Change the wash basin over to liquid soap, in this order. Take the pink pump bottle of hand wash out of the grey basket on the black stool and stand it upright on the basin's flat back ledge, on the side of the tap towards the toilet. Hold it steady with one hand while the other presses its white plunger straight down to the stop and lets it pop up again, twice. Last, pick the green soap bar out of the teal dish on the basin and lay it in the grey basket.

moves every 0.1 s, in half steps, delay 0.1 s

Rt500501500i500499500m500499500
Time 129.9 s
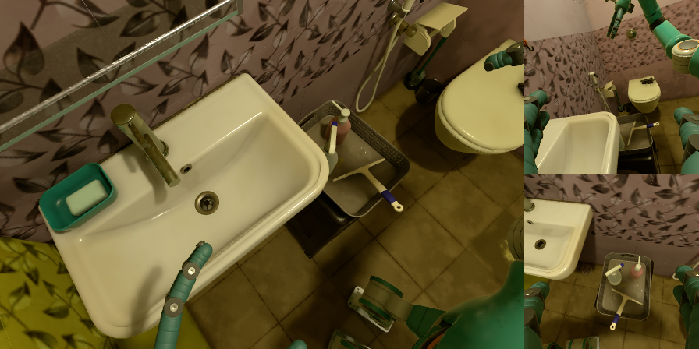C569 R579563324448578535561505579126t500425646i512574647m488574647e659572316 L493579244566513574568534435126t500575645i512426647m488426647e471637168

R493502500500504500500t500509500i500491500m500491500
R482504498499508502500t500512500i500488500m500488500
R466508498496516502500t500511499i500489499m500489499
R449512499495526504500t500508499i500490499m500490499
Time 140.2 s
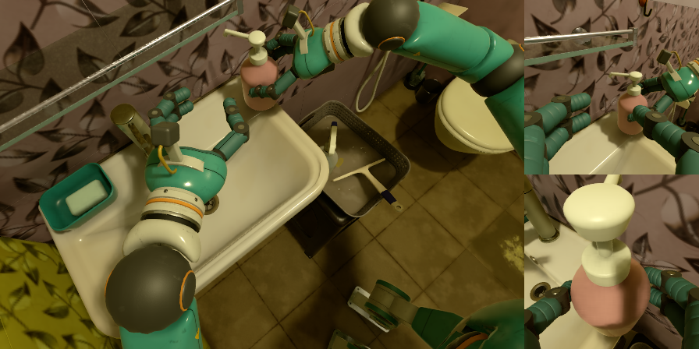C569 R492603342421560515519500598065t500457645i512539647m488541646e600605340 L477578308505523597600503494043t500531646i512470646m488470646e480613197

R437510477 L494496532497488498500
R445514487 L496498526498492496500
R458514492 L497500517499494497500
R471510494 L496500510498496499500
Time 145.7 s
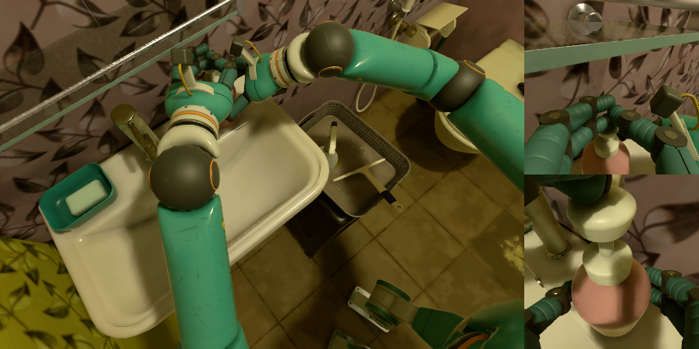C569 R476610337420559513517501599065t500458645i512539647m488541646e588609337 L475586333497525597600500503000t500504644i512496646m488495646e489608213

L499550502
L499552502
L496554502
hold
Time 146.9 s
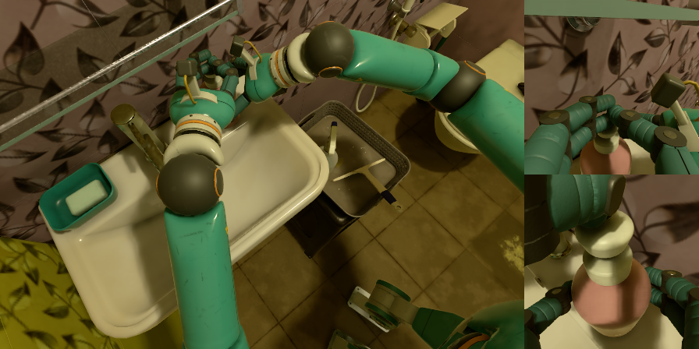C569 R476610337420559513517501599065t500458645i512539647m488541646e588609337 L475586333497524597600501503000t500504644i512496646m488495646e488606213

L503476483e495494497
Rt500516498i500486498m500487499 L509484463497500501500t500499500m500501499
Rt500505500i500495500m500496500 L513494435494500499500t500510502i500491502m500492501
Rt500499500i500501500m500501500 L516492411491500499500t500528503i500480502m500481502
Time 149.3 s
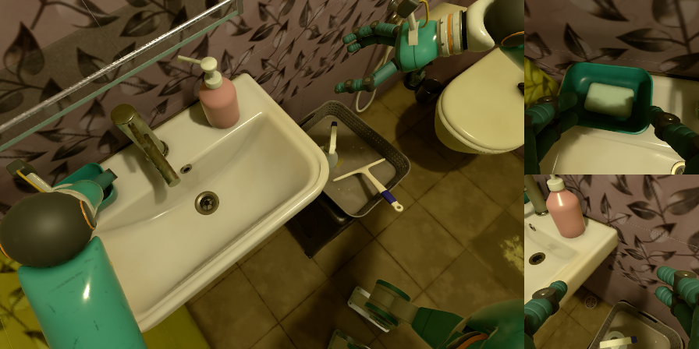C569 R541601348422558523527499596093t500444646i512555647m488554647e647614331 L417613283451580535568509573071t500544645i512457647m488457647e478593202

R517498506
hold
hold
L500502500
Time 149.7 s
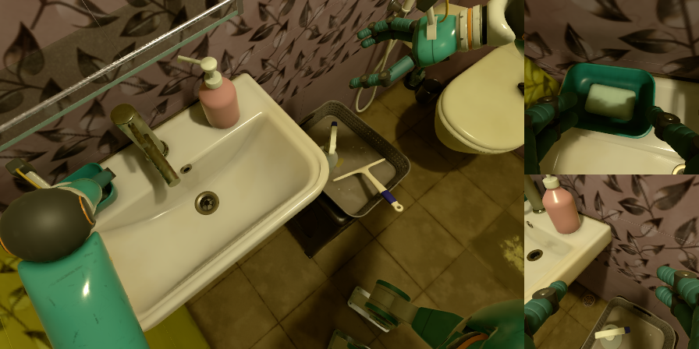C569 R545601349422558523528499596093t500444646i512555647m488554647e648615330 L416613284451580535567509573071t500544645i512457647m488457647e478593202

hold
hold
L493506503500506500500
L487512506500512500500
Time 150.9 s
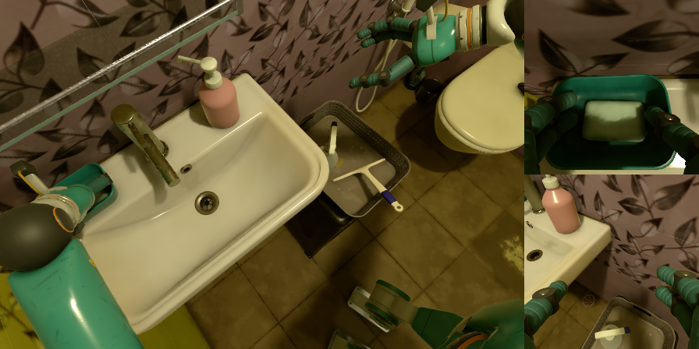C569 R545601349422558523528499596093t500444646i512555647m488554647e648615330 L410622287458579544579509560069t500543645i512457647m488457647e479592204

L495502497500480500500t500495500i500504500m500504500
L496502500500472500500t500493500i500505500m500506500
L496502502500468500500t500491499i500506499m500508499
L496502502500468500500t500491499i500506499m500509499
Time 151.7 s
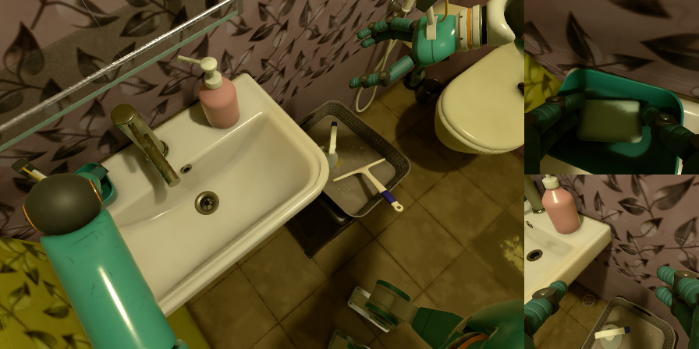C569 R545601349422558523528499596093t500444646i512555647m488554647e648615330 L408622287444579526552509585062t500540645i512465646m488457646e487586214

L496518500500498500500t500499500m500506500
L497518498i500498500m500506500
L500510500t500498500
L500508500i500499500m500505500
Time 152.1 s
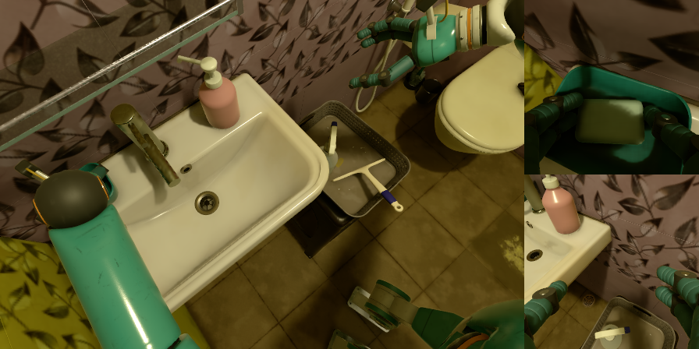C569 R545601349422558523528499596093t500444646i512555647m488554647e648615330 L408624287444579525551509586065t500541645i512462647m488456646e486586214

hold
Lt500495500i500502500m500508500
Lt500490499i500506499m500512499
Lt500485498i500510499m500516499
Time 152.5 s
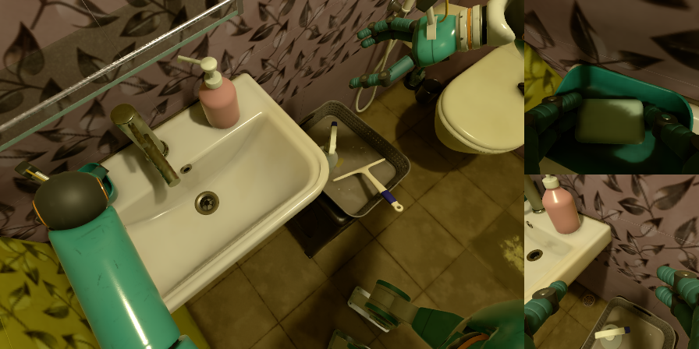C569 R545601349422558523528499596093t500444646i512555647m488554647e648615330 L408624287444579525551509586065t500541646i512462647m488457647e486586214

hold
L501506503
hold
hold
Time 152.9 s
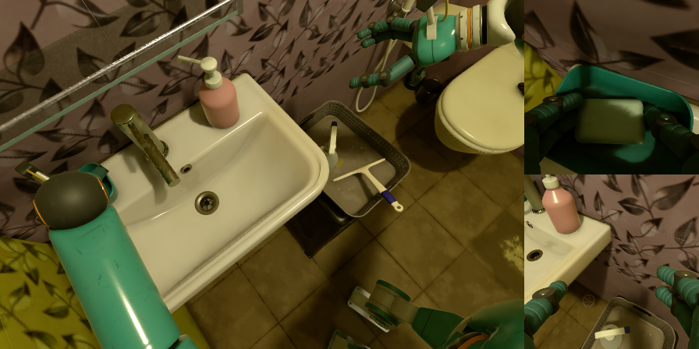C569 R545601349422558523528499596093t500444646i512555647m488554647e648615330 L408624287444579525551509586064t500540645i512462647m488457647e487586214

hold
L502490501500506500500
L502474501498512499500
L498454499499516502500
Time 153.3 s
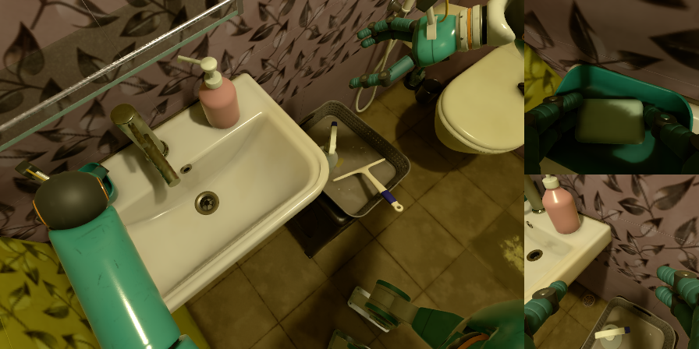C569 R545601349422558523528499596093t500444646i512555647m488554647e648615330 L408623287445579526553509584064t500541645i512463647m488457647e486586213

L507446497500518500500
R500500500 L528454485496516495500
L555464476491514492500
L579472464487510487500
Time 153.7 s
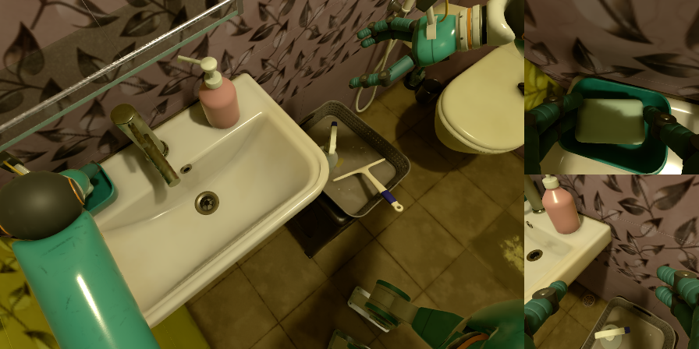C569 R545601349422558523528499596093t500444646i512555647m488554647e648615330 L412613285449581531563510577064t500541645i512463647m488457647e480585205

L594474460485508486500
L601478459483510485500
L602480462483510485500
L605484471488512485500
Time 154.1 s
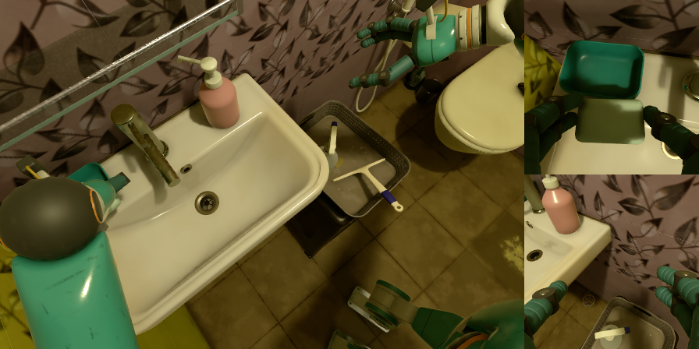C569 R545601349422558523528499596093t500444646i512555647m488554647e648615330 L432607277459588526570512571064t500541645i512463647m488457647e475587197

L609488481489516488500e492494486
L611492492490518489500e494480487
L612496502494520491500e496468488
L612502513497522493500e499460497
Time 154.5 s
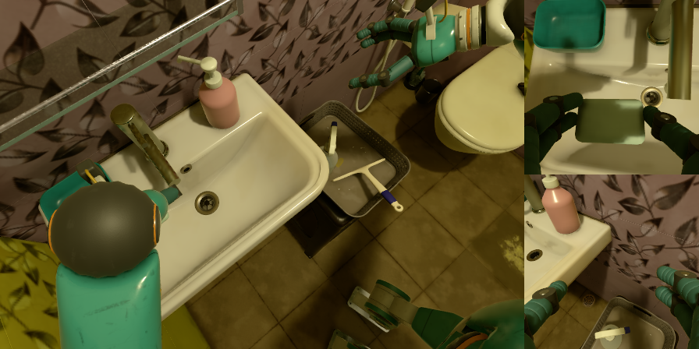C569 R545601349422558523528499596093t500444646i512555647m488554647e648615330 L455605274469592524578511561064t500541645i512463647m488457647e474584193

L610506524499524494500e504466505
L609510530500524496500e510474518
L608508535501526498500e515486528
L605510535501526498500
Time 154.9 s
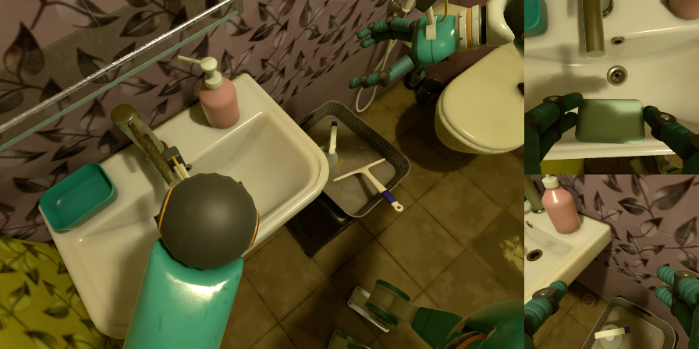C569 R545601349422558523528499596093t500444646i512555647m488554647e648615330 L479606279475593528588510547064t500541645i512463647m488457647e475578197

L605510535504526498500
L605510535504526498500
L604510537503526499500
L604510537503526499500
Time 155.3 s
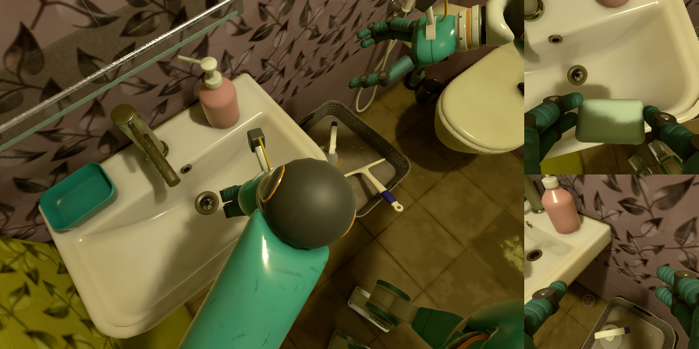C569 R545601349422558523528499596093t500444646i512555647m488554647e648615330 L501608287482592534595508529064t500541645i512463647m488457647e481579206

L604510534503526499500
L604508534503526499500
L605508535503526499500
L603512536504526498500
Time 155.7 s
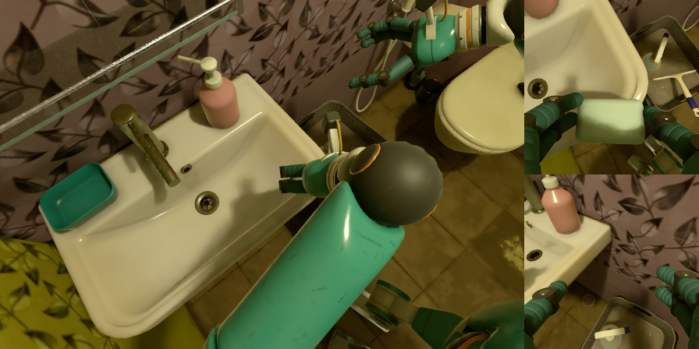C569 R545601349422558523528499596093t500444646i512555647m488554647e648615330 L524610295489591539599508510064t500541645i512463647m488457647e489579217

L600520537504526498500
L595532536503524499500
L589548535503520499500
L574570532503518499500
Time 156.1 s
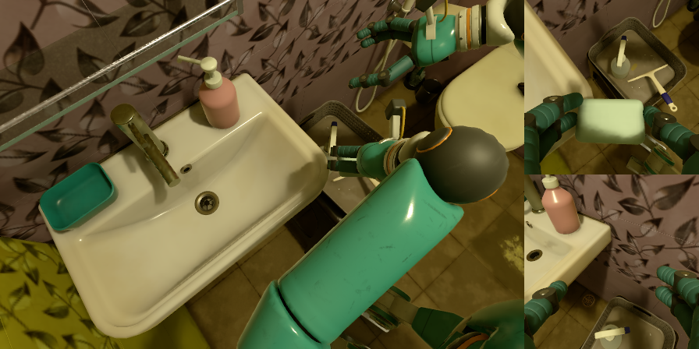C569 R545601349422558523528499596093t500444646i512555647m488554647e648615330 L546615303497591542599507492064t500541645i512463647m488457647e500582226

L555588530503514499500
L536598522503508499500
L522604518
L511608516500502500500
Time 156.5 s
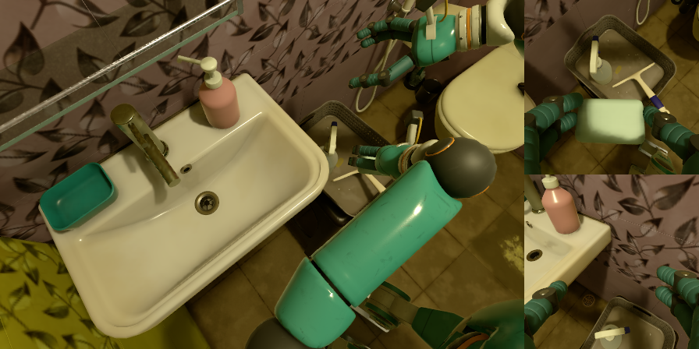C569 R545601349422558523528499596093t500444646i512555647m488554647e648615330 L557635309501590544598507484064t500541645i512463647m488457647e506593230

L507610516e517566499
L505610515
L508608514
L506598513
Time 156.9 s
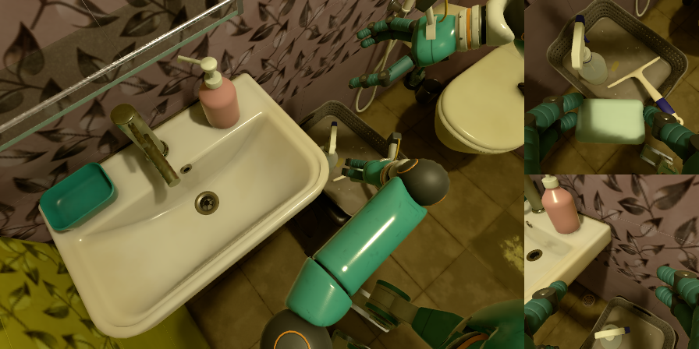C569 R545601349422558523528499596093t500444646i512555647m488554647e648615330 L558659312501590543598507484064t500541645i512463647m488457647e510607230

L505588510
L505564508
L501542506
L501520503
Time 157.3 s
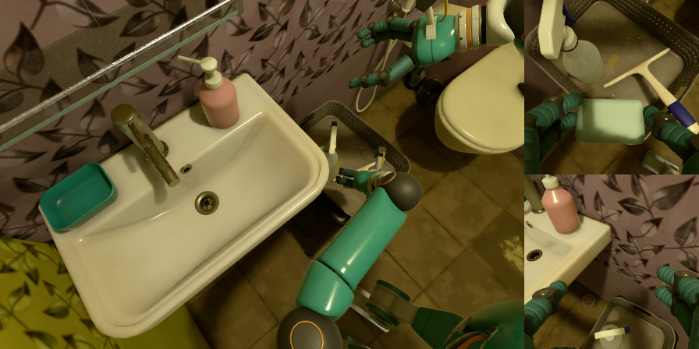C569 R545601349422558523528499596093t500444646i512555647m488554647e648615330 L559675314501590543598507484064t500541645i512463647m488457647e515614230

hold
hold
R500502500 L500500500
R500510500e503508499 L500510500e496506502
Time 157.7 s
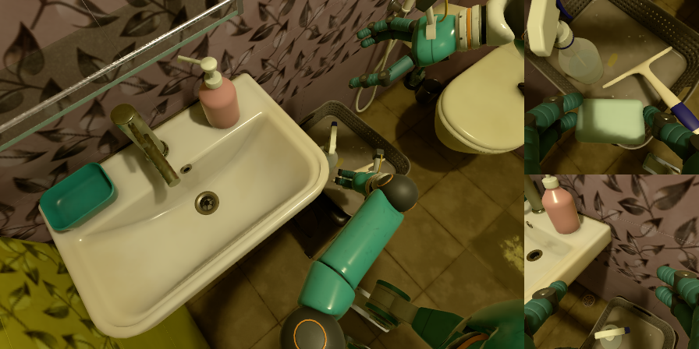C569 R545601349422558523528499596093t500444646i512555647m488554647e648615330 L559677315501590543598507484064t500541645i512463647m488457647e515614230

R499528502e504518500 L501526498501500498500e492516505
R499542502e506530499 L501542498e491526506
R500550500e507540497 L500550500e496532507
R500550500e505542496 L499550502e496534507
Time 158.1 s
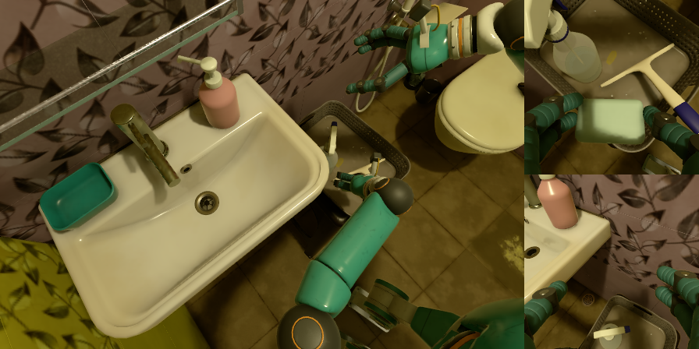C569 R544608349422558523528499596093t500444646i512555647m488554647e650621329 L560684315501590544598506484064t500541645i512463647m488457647e514619231

R500544500e503540499 L500544500e496534507
R500534500e501536503 L498534499e493530507
R501520498e498528503 L497520501e490520508
Re498512503
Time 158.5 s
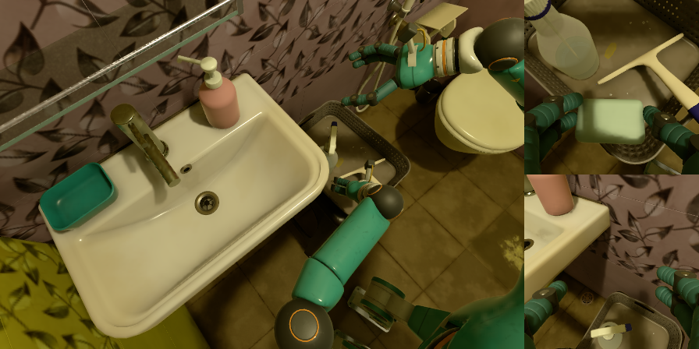C569 R544617349422558523528499596093t500444646i512555647m488554647e650629329 L560693315501590544598506484064t500541645i512463647m488457647e512626232

L500498500
hold
hold
hold
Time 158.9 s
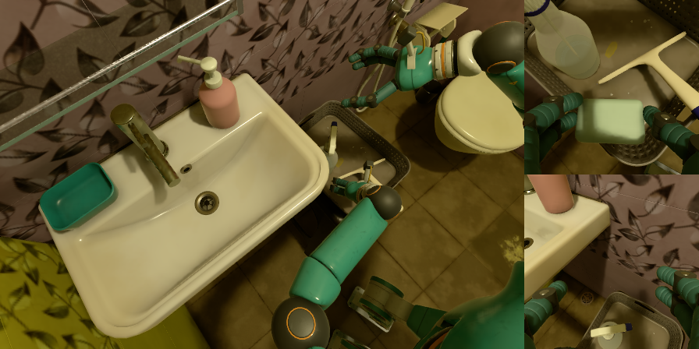C569 R544617349422558523528499596093t500444646i512555647m488554647e650629330 L559693315501590544598507484064t500541645i512463647m488457647e512625233

L510516504497502501500
L518532509496504502500
L525554513496504502500
R500500500 L526570514496504500500
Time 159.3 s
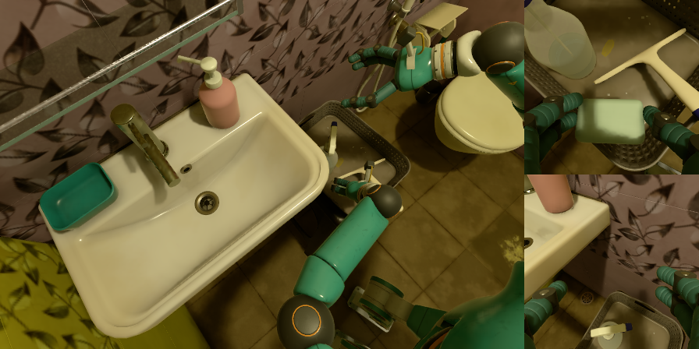C569 R544617349422558523528499596093t500444646i512555647m488554647e650629330 L562698316501591542598507482064t500541645i512463647m488457647e518629234

L523572512
L516564508
L510550504
L506536501
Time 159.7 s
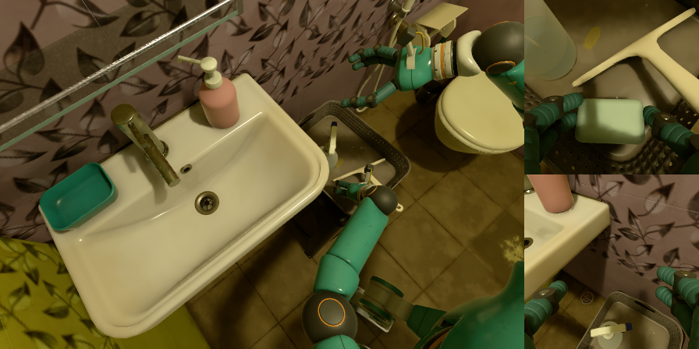C569 R544617349422558523528499596093t500444646i512555647m488554647e650629330 L566713318502591540598506481064t500541645i512463647m488457647e528636234

L502518501499500502500
hold
L500500500
hold
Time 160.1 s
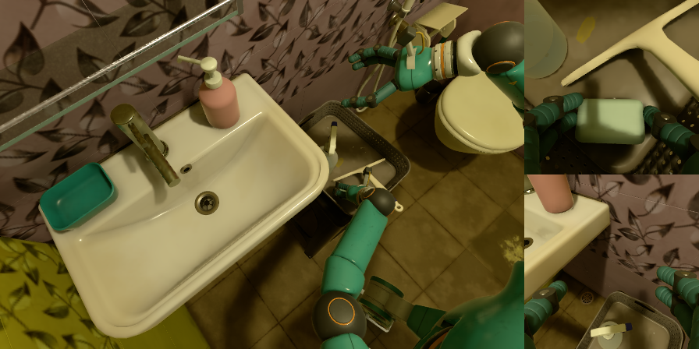C569 R544617349422558523528499596093t500444646i512555647m488554647e650629330 L567716318502592540598507481064t500541645i512463647m488457647e530637234

hold
L500504500503500499500
L500508500
L500510500
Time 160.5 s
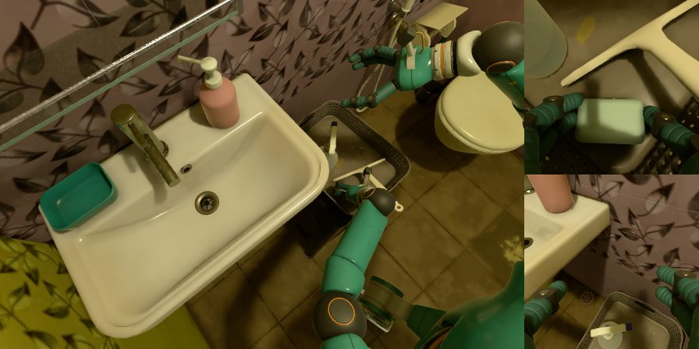C569 R544617349422558523528499596093t500444646i512555647m488554647e650629330 L567717318502591541598507481064t500541645i512463647m488457647e530637234

L502508501
L500508500
L500508500
L500510500
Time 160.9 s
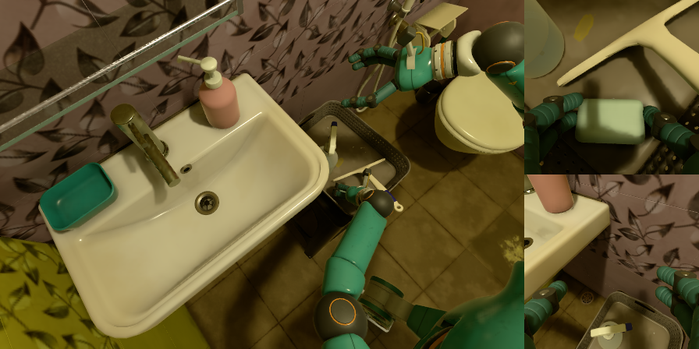C569 R544617349422558523528499596093t500444646i512555647m488554647e650629330 L567718318502591541598507481064t500541645i512462647m488457647e531638234

L500498500
hold
hold
hold
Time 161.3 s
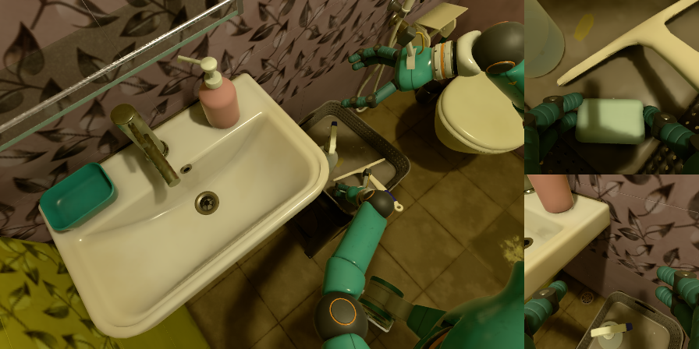C569 R544617349422558523528499596093t500444646i512555647m488554647e650629330 L567718318501591541598507481064t500541645i512462647m488457647e531638234

hold
hold
Lt500493499i500505499m500508499
Lt500501500i500500499m500500501
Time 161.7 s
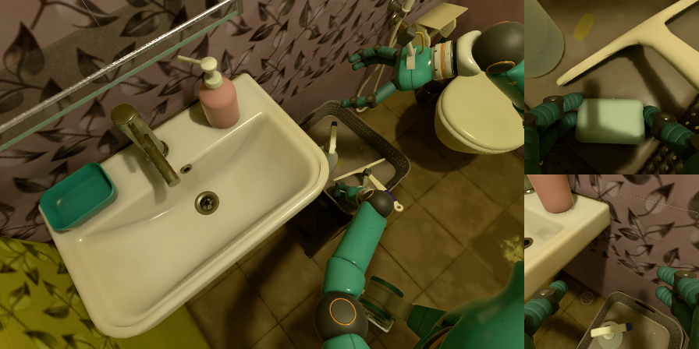C569 R544617349422558523528499596093t500444646i512555647m488554647e650629330 L567718318502591541598507481064t500541645i512462647m488457647e531638234

Lt500501500i500498500m500498500
Lt500502500i500497500m500497500
Lt500503500i500495501m500497500
Lt500503500i500496500m500497500
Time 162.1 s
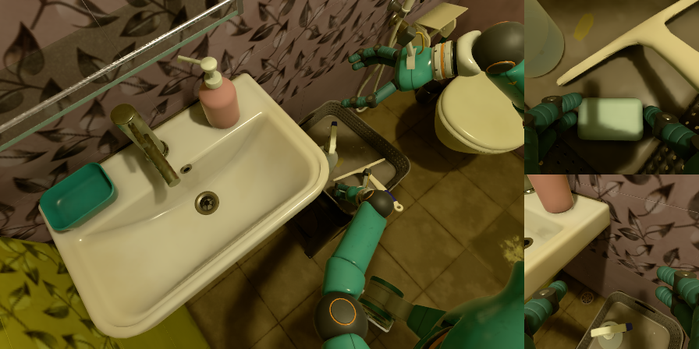C569 R544617349422558523528499596093t500444646i512555647m488554647e650629330 L567718318502591541598507481068t500543645i512461647m488454647e531638234

Lt500503500i500495500m500499500
Lm500502500
L499494497
L499484497
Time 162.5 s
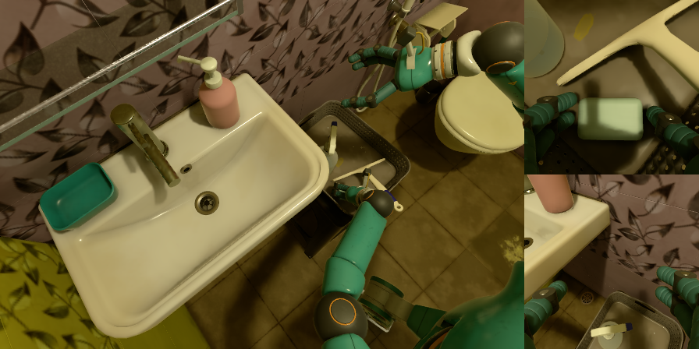C569 R544617349422558523528499596093t500444646i512555647m488554647e650629330 L567718318502591541598507481074t500546645i512456647m488454647e530638234

L499468494
L498452492
L492440486
L488434481
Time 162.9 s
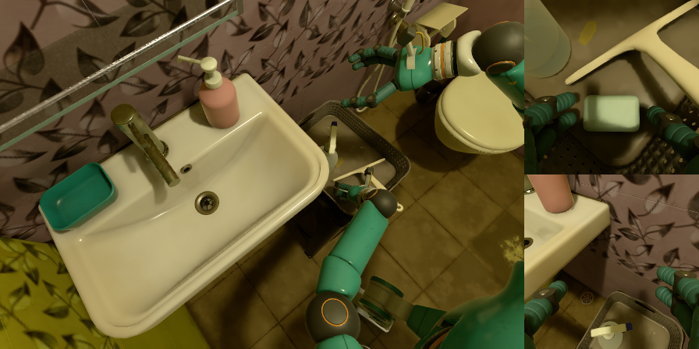C569 R544617349422558523528499596093t500444646i512555647m488554647e650629330 L566710317502591541598507481074t500546645i512455647m488455647e523633234

L483436478
L479442477
L481454481498500499500
L487470487
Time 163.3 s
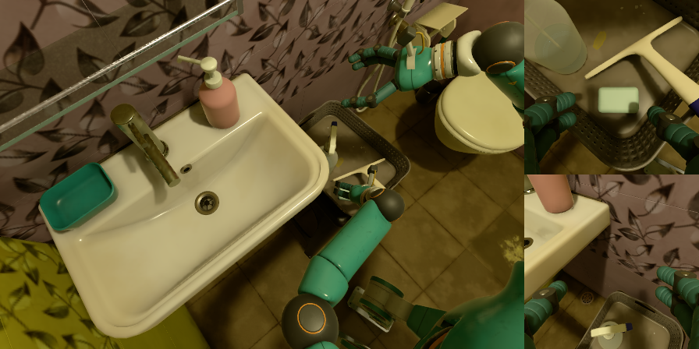C569 R544617349422558523528499596093t500444646i512555647m488554647e650629330 L562697312502591541598507481074t500546645i512455647m488455647e513626233

L495484492
hold
hold
hold
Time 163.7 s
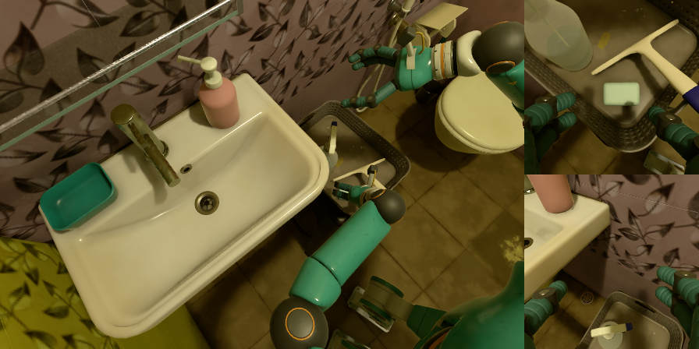C569 R544617349422558523528499596093t500444646i512555647m488554647e650629330 L561693311502591541598506481074t500546645i512455647m488455647e511625233

L500500500
hold
hold
hold
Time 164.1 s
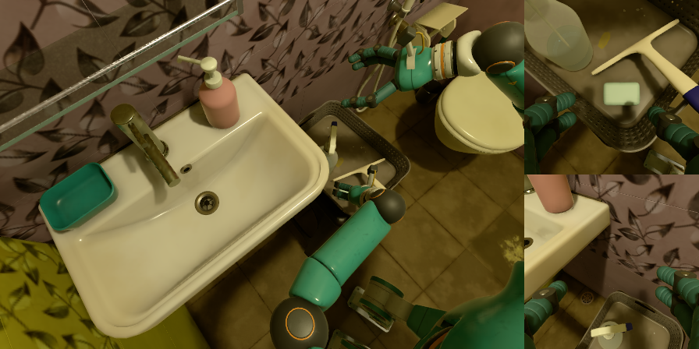C569 R544617349422558523528499596093t500444646i512555647m488554647e650629330 L562693311502591541598506481074t500546645i512455647m488455647e511625233

hold
hold
hold
hold
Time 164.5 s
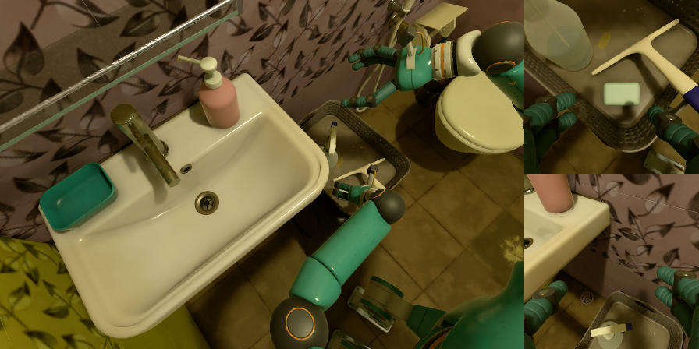C569 R544617349422558523528499596093t500444646i512555647m488554647e650629330 L561693311502591541598506481074t500546645i512455647m488455647e511625233

hold
hold
hold
hold
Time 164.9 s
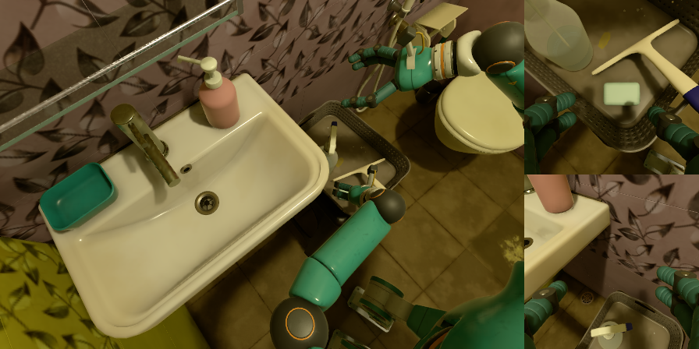C569 R544617349422558523528499596093t500444646i512555647m488554647e650629330 L561693311502591541598506481074t500546645i512455647m488455647e511625233

hold
hold
hold
hold
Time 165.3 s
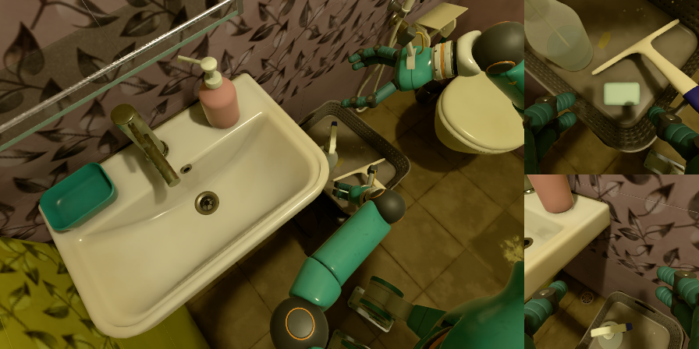C569 R544617349422558523528499596093t500444646i512555647m488554647e650629330 L561693311502591541598506481074t500546645i512455647m488455647e511625233

done
